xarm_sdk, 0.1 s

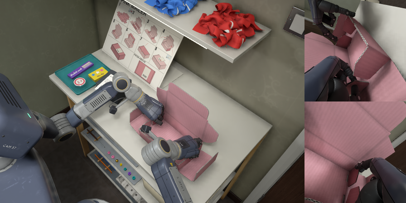R 503 -142 67, 19 -3 -98, 97 -15 19, 96, tips 15 -14 122, 23 106 124, 6 106 126, -10 40 66, -22 39 60. L 561 52 26, 43 -9 -90, 1 100 -9, 0, tips 16 -38 105, 20 -51 108, 6 -46 62, -10 -43 56, -22 -42 51. Base. Camera 47 -382 925, 48 44 -76, 71 -70 4
right.set_servo_cartesian([502.5, -141.6, 66.9, 169.1, 0.1, 81.3])
right.set_gripper_position(850)
right.move_thumb(14.5, -13.6, 122.5)
right.move_index(23.4, 105.7, 124.3)
right.move_middle(6.5, 106.3, 125.5)
right.move_ring(-9.8, 40.2, 65.8)
right.move_little(-21.5, 38.9, 59.8)
left.set_servo_cartesian([561.2, 52.1, 26.0, -174.0, 25.7, -178.1])
left.set_gripper_position(0)
left.move_thumb(16.3, -37.6, 105.3)
left.move_index(19.6, -51.3, 107.7)
left.move_middle(6.3, -45.7, 62.0)
left.move_ring(-10.4, -43.2, 55.6)
left.move_little(-22.0, -41.8, 51.0)
base.move(0.0, 0.0, 0.0)

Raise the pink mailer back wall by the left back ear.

right.set_servo_cartesian([514.9, -141.4, 65.8, 171.5, 0.1, 81.3])
right.move_thumb(15.2, -12.4, 123.3)
right.move_middle(6.4, 106.0, 125.7)
right.move_ring(-9.9, 40.3, 65.8)
right.move_little(-21.4, 38.6, 59.9)
left.set_servo_cartesian([561.6, 53.2, 13.9, -174.3, 24.9, -178.3])
left.move_thumb(19.4, -53.4, 96.6)
left.move_index(22.2, -36.3, 96.7)
left.move_middle(6.3, -44.9, 62.9)
left.move_ring(-10.6, -43.6, 55.3)
left.move_little(-21.3, -41.0, 51.4)
